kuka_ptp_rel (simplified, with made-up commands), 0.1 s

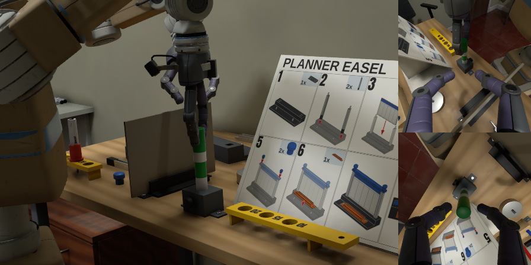R joints 126 0 -106 97 -71 30 130, 360 -59 146, 0 -1 -100, 55 84 0, 44, tips 0 -30 146, 0 30 147. L joints 90 33 -70 88 -71 36 140, 396 66 192, -24 -76 -60, -95 30 0, 34, tips 0 26 146, 0 -25 147. Torso joints 374. Base. Camera -19 -1131 416, 32 92 -23, 93 -35 -7

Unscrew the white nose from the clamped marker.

R: PTP_REL {A1 0.39, A2 -0.21, A3 -0.87, A4 0.10, A5 1.02, A6 0.28, A7 5.33}
R: GRIP(44.4)
L: PTP_REL {A1 0.12, A2 0.00, A3 0.06, A4 0.02, A5 -0.06, A6 0.05, A7 0.08}
SET_torso({t1 -0.9})
